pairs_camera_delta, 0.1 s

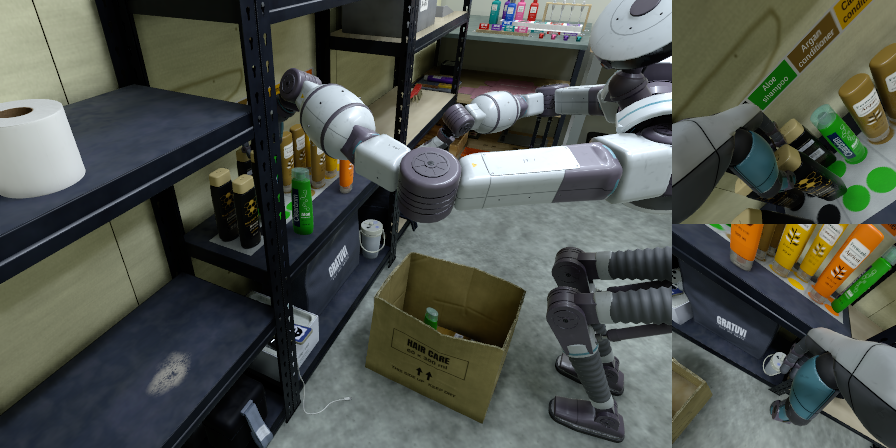R 336 -167 1624, 13 86 49, -87 -13 47, 51, tips 21 22 153, 30 93 155, 6 94 155. L -216 -202 1251, -20 86 48, 83 40 -38, 31, tips 21 -32 153, 30 -83 154, 5 -84 154. Base. Camera 1339, 0 -83 -55

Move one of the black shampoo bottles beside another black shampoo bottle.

R: position x=+0 y=-1 z=+0 grip=+1 thumb thumb_x=+0 thumb_y=+0 thumb_z=+0 | L: position x=-46 y=+16 z=-10 rotation rx=-0.6 ry=-4.4 rz=-0.6 grip=-15 thumb thumb_x=+2 thumb_y=-27 thumb_z=-8 index index_x=+0 index_y=+16 index_z=-5 middle middle_x=+0 middle_y=+9 middle_z=-3
